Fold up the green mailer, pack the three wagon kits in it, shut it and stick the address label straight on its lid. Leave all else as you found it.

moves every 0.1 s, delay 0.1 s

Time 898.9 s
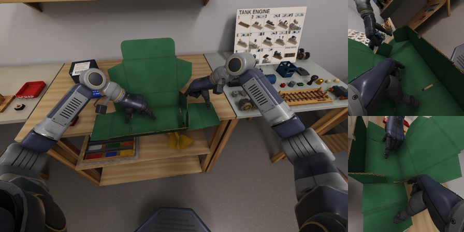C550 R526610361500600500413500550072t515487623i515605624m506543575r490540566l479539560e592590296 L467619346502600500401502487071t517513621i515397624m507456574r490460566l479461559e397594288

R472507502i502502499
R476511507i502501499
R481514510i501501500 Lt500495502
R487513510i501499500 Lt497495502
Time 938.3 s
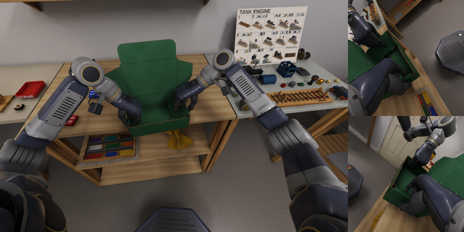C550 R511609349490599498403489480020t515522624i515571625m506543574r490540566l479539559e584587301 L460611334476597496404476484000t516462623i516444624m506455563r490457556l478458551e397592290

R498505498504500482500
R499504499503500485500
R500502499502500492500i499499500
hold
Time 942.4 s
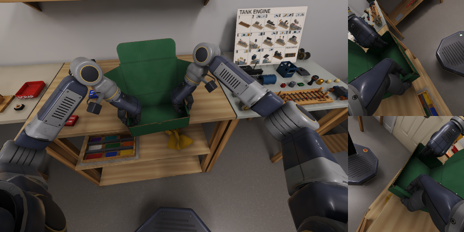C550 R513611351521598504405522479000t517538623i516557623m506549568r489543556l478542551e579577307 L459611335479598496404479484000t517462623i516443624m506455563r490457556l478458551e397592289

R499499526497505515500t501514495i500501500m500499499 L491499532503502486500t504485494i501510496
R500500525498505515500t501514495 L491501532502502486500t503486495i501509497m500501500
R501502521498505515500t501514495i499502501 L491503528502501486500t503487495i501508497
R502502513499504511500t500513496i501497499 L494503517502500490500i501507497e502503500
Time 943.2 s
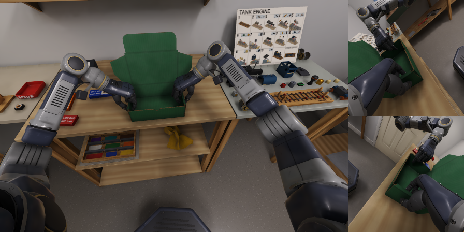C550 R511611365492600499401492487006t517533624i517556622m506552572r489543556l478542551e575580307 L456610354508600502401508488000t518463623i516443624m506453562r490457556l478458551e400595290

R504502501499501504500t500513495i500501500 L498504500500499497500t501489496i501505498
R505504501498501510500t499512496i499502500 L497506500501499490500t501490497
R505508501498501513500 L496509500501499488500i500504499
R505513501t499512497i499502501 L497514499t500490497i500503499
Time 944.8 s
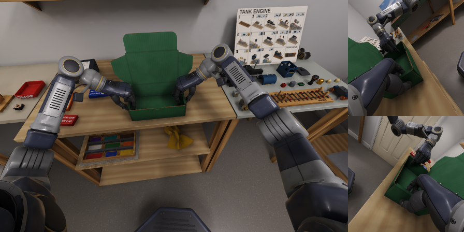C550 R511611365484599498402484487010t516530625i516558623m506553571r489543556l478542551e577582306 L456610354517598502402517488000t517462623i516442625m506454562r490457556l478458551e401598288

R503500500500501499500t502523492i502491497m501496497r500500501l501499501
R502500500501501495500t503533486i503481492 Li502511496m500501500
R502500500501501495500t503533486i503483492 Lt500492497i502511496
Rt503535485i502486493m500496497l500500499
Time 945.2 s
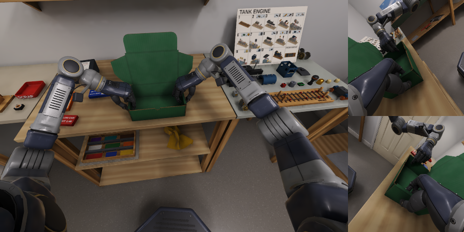C550 R511611365488599499402488487005t516532624i517552621m506552571r489543556l478541552e576581306 L456610354517598502402518488000t516462624i516442625m506454562r490457556l478458551e401598288

Rr500500499
Ri500486493
R503500499m500497497
Rt503535484
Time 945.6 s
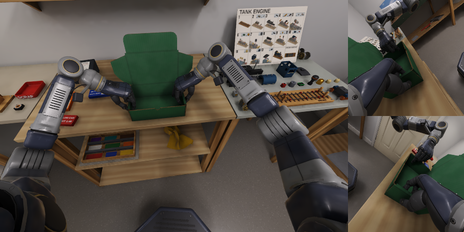C550 R511611365491600499401491487004t517532625i525551621m506552571r490543556l478541551e576581307 L456610354518598502402518488000t517462624i516442625m506454562r490457556l478458551e401598288

hold
Rt504534484
hold
hold
R503501499499500507500t504532487i499488494
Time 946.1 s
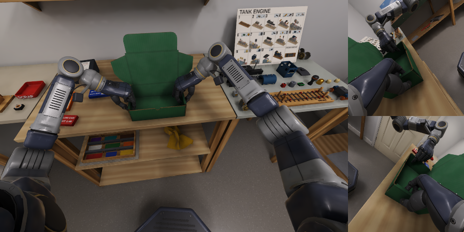C550 R511611365491600499401491487004t516533625i521552621m506552571r490543556l478541551e576581307 L456610354518598502402518488000t517462624i516442625m506454562r490457556l478458551e401598288

R504503499498500512500t504527489i498492496
R504508499499501510500t503524491i498496498
R503513499t503522493i499499500
R503518499499501502500t503521494i500501501
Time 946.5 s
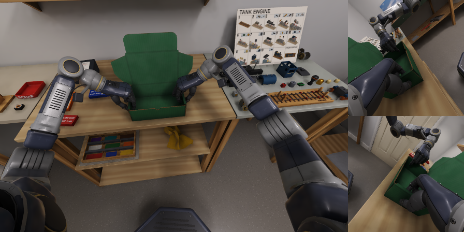C550 R511611365481598498403481487007t516531625i517551621m505554571r490543556l478541551e577584306 L456610354518598502402518488000t516462623i516442625m506454562r490457556l478458551e401598288

R503522499t500519494
R503523499i500501500
R504521499t500518495i500501500
R504510499498501499500i500502500
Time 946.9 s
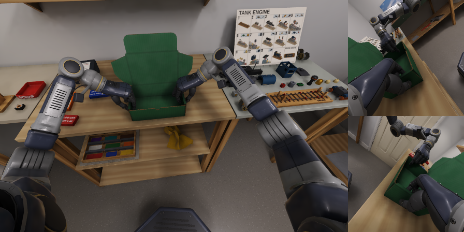C550 R511612366480598499403480487008t517530625i517553622m505555570r490543555l478541551e577584307 L456610355518598502402518488000t516462623i516442625m506454562r490457556l478458551e401598289

R503500499498501498500t500518495
R503498499t500517495
R503498499499501501500 L498503499500499501500
Rt500516495i499501500e503498499
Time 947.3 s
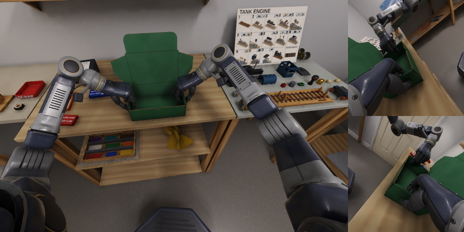C550 R511611365484599498402484487008t516531625i517554622m506553572r490543556l478541551e576583306 L456610354518598502402518488000t516462623i516442625m506454562r490457556l478458551e401598288

Ri499501501
hold
hold
hold
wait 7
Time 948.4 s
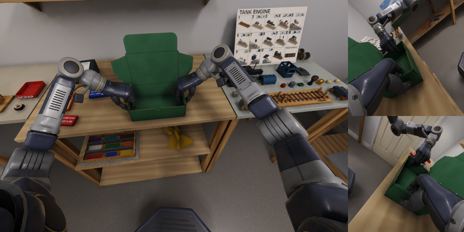C550 R511611365484599498402484487008t516531625i516556623m506553572r490543556l478541551e577583306 L456611354517598503402518488000t516462623i516442625m506454562r490457556l478458551e401599288

hold
hold
Lt501493498
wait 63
Rt500516496m500497498
R503498500t499506498i499508501r500499502l501499501
R503497500t499489500i499521503m500495500r500499504l501499503
R503494500t499477499i498529502m501492502r500498508l501498507
R503479500t499475499i499524501m501495501r500499505l500499505
R504465498499501501500t500483499m500496500
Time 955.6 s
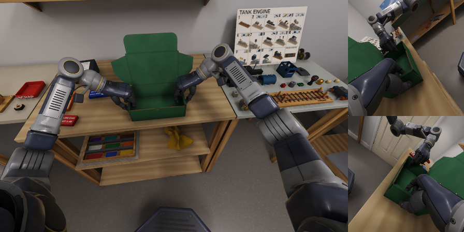C550 R511610365484599498402483487024t515522625i515574626m506549573r490542560l478540554e577582306 L456611354517598503402518488000t517462624i516442625m506454562r490457556l478458551e401599288

R512463490499505500500t500493500m500497500r500500502l500500502
R524472481500509499500t500499500e532500488
R534483475499513498500r500500502e541508479
R539492471498515497500r500500502l501500502e541513473
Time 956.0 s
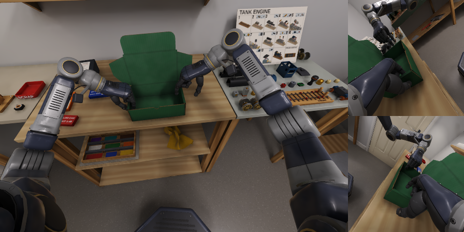C550 R515597362484599498402483493045t515506624i515587625m506544574r490541563l478539557e584579304 L456611354517598503402518488000t517462624i516442625m506454561r490457556l478458551e401599288

R541495470499516497500e539515469
R541495470499516498500r500499501e536514466
R540495470498516498500e532511466
R540496470498516497500
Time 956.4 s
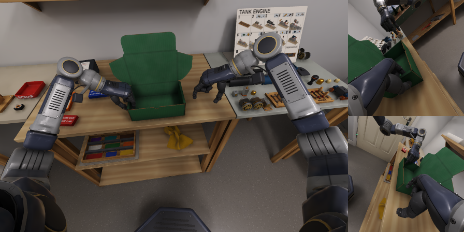C550 R534593348487599501403487519044t515506624i515587625m506543574r490541566l479539560e601585290 L456610354517598503402518487000t517462624i516442625m506454562r490457556l478458551e401599288

R540496470498516497500
R540495470499515497500
R540495470499515497500e520505463
R540495470498516497500e518503462
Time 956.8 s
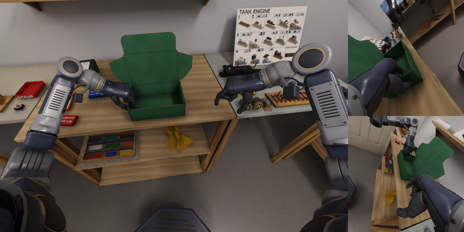C550 R550591337491600501409491540044t515506624i515587625m506543574r490540566l479539560e612590274 L456610354517598503402518487000t517462624i516442625m506454561r490457556l478458551e401598288

R540495470498516497500e515503462
R540495471498516497500e512504463
R540495471498516497500e511501462
R540495471499516497500e513493455
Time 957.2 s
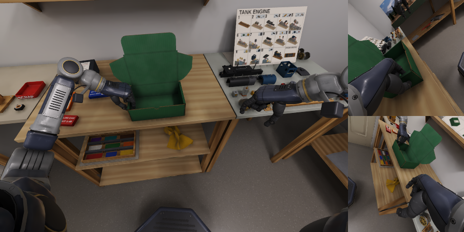C550 R570589322496600501423496563044t515506624i515587625m506543574r490540566l479539560e619592257 L456610354517598503402517487000t517462624i516442625m506454562r490457556l478458551e401599288

R540495470499515497500e510492454
R537496472498514498500e504496462
R522497483499509499500
R507499494
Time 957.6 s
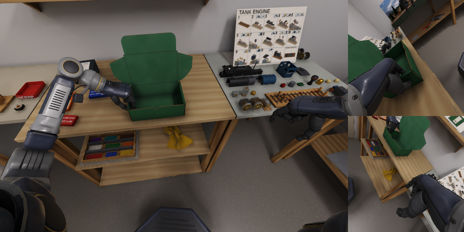C550 R587588309499600500439499580044t515506624i515587625m506543574r490540566l479539560e622590238 L456611355517598503402517487000t517462624i516442625m506454562r490457556l478458551e400599288

hold
hold
R499499500
hold
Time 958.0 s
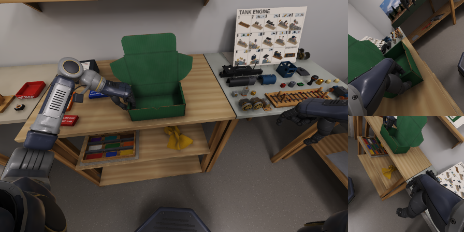C550 R590588308499600500442500581044t515506624i515587625m506543574r490540566l479539560e622590236 L456611355517598503402517487000t517462624i516442625m506454562r490457556l478458551e401599288

R499499500
hold
R499499500
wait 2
L499502499t501495498i501508497
L499501499t500498499i500503499
Lt500501500i500499500
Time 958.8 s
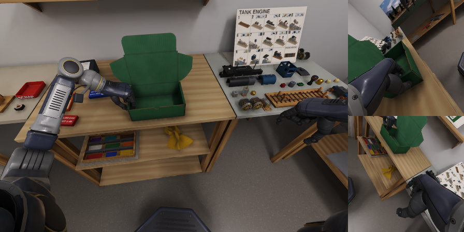C550 R590587308500600500442500581044t515506624i515587625m506543574r490540566l479539560e622590237 L456611355517598503402517487000t517463624i516442625m506454562r490457556l478458551e401599288

L499496499t500502500i500498500
L499479499t500503500i500496500e495487507
L497461498500499500500t500504500i500496500e492478510
L487463496500493502500t499513500i499487500m500500502r500502503l500502503
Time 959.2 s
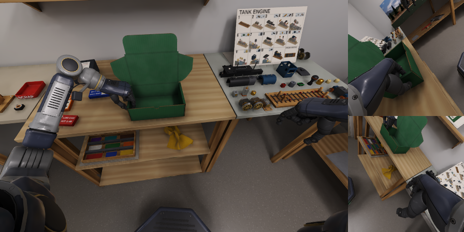C550 R590587308500600500442500581044t515506624i515587625m506543574r490540566l479539560e622590236 L456607354517599502402517487003t516465624i516440625m506455562r490457556l478458551e400596289

L476476495500487503500t499521501i499480501m500501507r500501503l500501503
R499500499 L470489495501483504500t499524500i499477500m500501506r500502506l501502506
L468496495501482504500m500500506r500501503l500501504
L467499495500481504500t500510500m500500506r500500502l500500503
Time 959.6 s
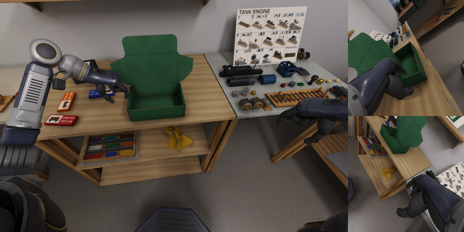C550 R590587308500600500442500581044t515506624i515587625m506543574r490540566l479539560e622590237 L447596353512599505405513471031t515484625i515421626m506456568r490458560l478459554e394591287

L467500495500481505500t500504500r500500502l500500502e487500479
L468500495501482505500e488499479
L468499495501482505500r500500502
L468499495501482504500r500500502l501500501
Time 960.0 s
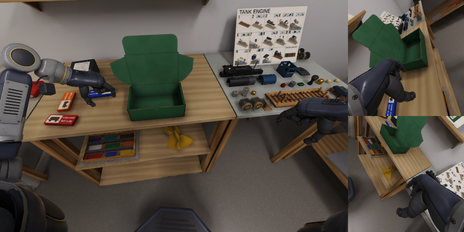C550 R589587308500600500442500581044t515506624i515587625m506543574r490540566l479539560e622590237 L432595352503600509416507445044t515494624i515413625m506456573r490459563l478460558e389592277

L468499496501482504500r500500502
L468499496501482505500
L468499495501482505500r500501501l500501501
L468500495501482505500r500501501e494498485
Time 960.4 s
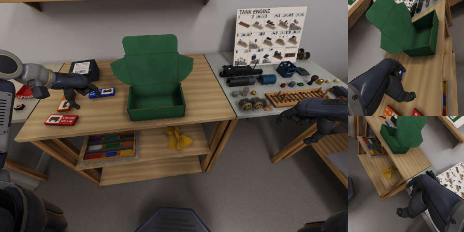C550 R590587308500600500442500581044t515506624i515587625m506543574r490540566l479539560e622590237 L418595351494599510434503425044t515494624i515413625m506456574r490459565l479460559e386593270

L468500496500482505500e493496485
L467499496500482505500
L468499496501482505500
L468499496501482504500
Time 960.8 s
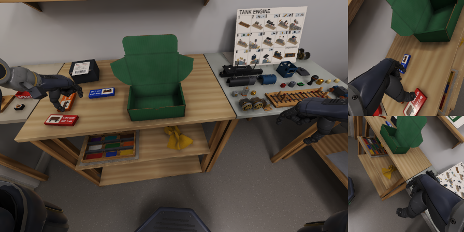C550 R590587308500600500442500581044t515506624i515587625m506543574r490540566l479539560e622590237 L403595349485599507457500410044t515494624i515413625m506456574r490460566l478461560e384591264

L468500495501481504500
L468505496501481505500
L470513496501483505500
L479526497500489503500e504512488
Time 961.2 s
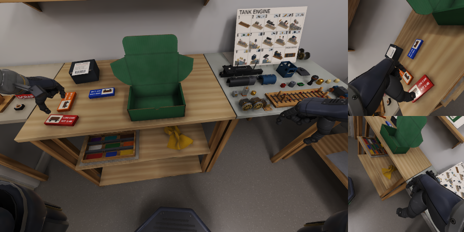C550 R590587308500600500442500581044t515506624i515587625m506543574r490540566l479539560e622590237 L388596348477597503485500401044t515494624i515413625m506456574r490460566l478461560e383592260

L491535498500495502500e508518487
L497525499
L500508499
L501500499500500500500
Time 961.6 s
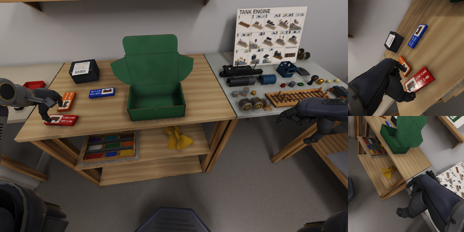C550 R590587308500600500442500581044t515506624i515587625m506543574r490540566l479539560e622590237 L382608347474596501495500400044t515494624i515413625m506456574r490460566l478461560e386598255

hold
L500501499
L497513498500501500500
L495525497
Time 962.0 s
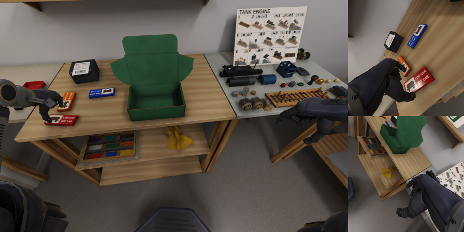C550 R590587308500600500442500581044t515506624i515587625m506543574r490540566l479539560e622590237 L382608347474596501495500400044t515494624i515413625m506456574r490460566l478461560e386598255

L497526498
L499519499
L500510499
hold
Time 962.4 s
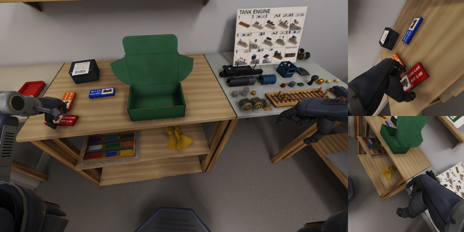C550 R590587308500600500442500581044t515506624i515587625m506543574r490540566l479539560e622590237 L381618347474597501494499400044t515494624i515413625m506456574r490460566l478461560e389604252

hold
Lt500496500i500505500
Lt500495500i500506500
Li500506500
Lt500496500i500506500
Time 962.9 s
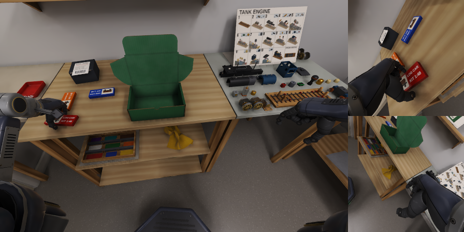C550 R590587308500600500442500581044t515506624i515587625m506543574r490540566l479539560e622590237 L381619347474596501494500400040t515491624i515416625m506456574r490460566l478461560e390604252

Lt500496500i500505500
Li500505500
Lt500496500i500505500
Lt500496500i500505500
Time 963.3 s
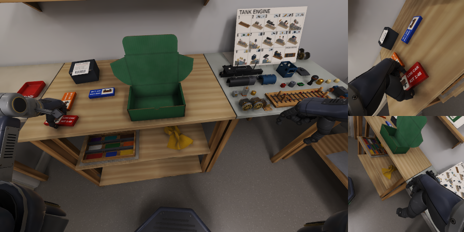C550 R590587308500600500442500581044t515506624i515587625m506543574r490540566l479539560e622590237 L381619347474596501494500400033t515487624i515422625m506456574r490460566l478461560e390604252

Lt500501500i501500500
Lt500497500i501503500
Lt500492499i501508499m500501498r500500498l501499498
Lt501488499i501511499m500500497r500500497
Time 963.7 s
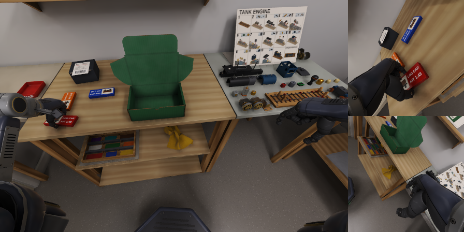C550 R590587308500600500442500581044t515506624i515587625m506543574r490540566l479539560e622590237 L381619347474596501494500400031t515486624i515423625m506456574r490460566l478461560e390604252

Ll501499497
Lt501488498i501512498m500500497r500500497
L500499499m500500497r500500497l500500498
L500493499t501488499i502513498m500500497l500500498
L500486499m500500497r500500497l500500498
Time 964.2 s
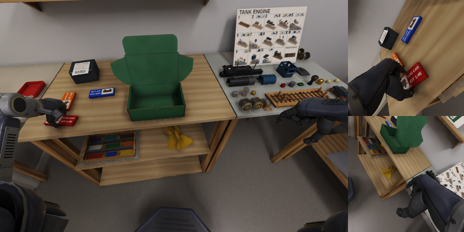C550 R590587308500600500442500581044t515506624i515587625m506543574r490540566l479539560e622590237 L381619347474596501494500400029t515484624i515425625m506456569r490460562l479460556e390604252

L500477499e490486505
L500474499i501512498m500500497r500499497l500499498e489483506
L500482499
hold
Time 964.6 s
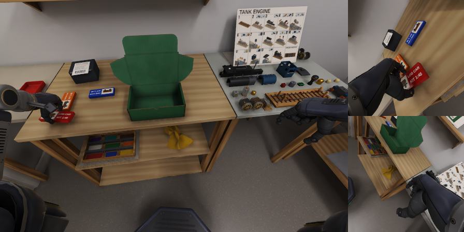C550 R590587308500600500442500581044t515506624i515587625m506543574r490540566l479539560e622590237 L381610347474596501494500400029t515484625i516425625m506456566r490460559l479460554e386599254

Lt501488498m500499498r500499498l500499498
hold
L501496499
L503477500m500500499r499499499
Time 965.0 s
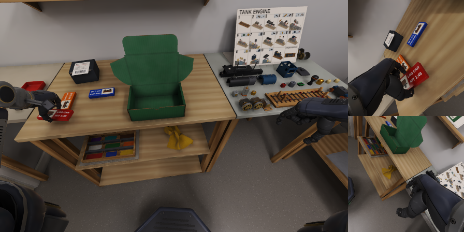C550 R590587308500600500442500581044t515506624i515587625m506543574r490540566l479539560e622590237 L381609347474597501495499400029t515484624i515425625m506455563r490458556l478458551e386599254

L509459501
L526464504500499500500
L544481508500498500500e498486524
L552493510500498500500e502491526
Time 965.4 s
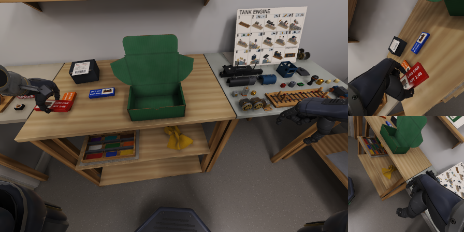C550 R590587308500600500442500581044t515506624i515587625m506543574r490540566l479539560e622590237 L389596348474597501495500400029t515484624i515425625m506455563r490458556l478458551e383592260

L554498510500498500500e506494530
L553499510500497500500e509494534
L553499510500497500500e511493536
L554499510500497500500e514492538
